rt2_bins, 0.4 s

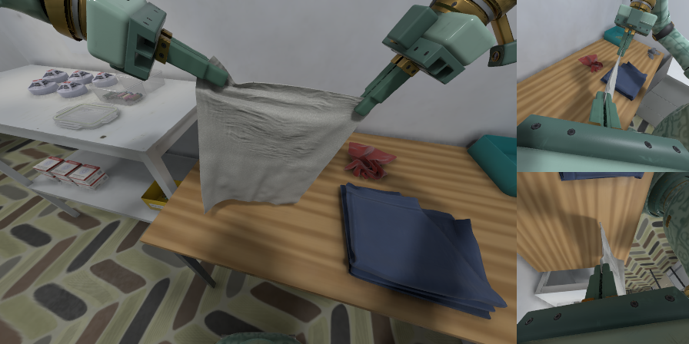R 476 -175 1118, 4 46 -89, -100 7 -1, 2. L 465 58 1168, 23 -81 -54, -97 -25 -5, 2. Base. Head 0 47. Camera 199 0 1252, 68 0 -73, 0 -100 0

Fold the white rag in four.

0 108 123 139 92 130 138 254 115 133 106 124 134 90 255 128 128 128 128 128
